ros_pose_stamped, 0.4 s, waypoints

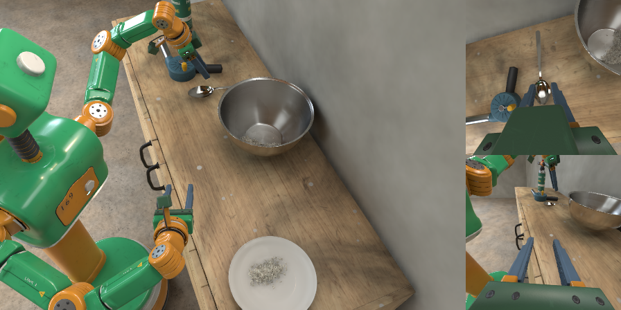R 336 116 94, -39 84 -38, 91 42 1, 40. L 213 501 120, 27 32 -91, 62 -78 -9, 32. Camera 649 -280 878, -24 55 -80, 92 40 0
right_pose: {position: {x: 0.3365, y: 0.1161, z: 0.0943}, orientation: {x: -0.447, y: -0.702, z: -0.300, w: 0.466}}
right_gripper: {position: 0.0402}
left_pose: {position: {x: 0.2131, y: 0.5012, z: 0.1203}, orientation: {x: -0.925, y: -0.315, z: -0.184, w: 0.110}}
left_gripper: {position: 0.0319}

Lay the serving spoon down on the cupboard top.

finished: true
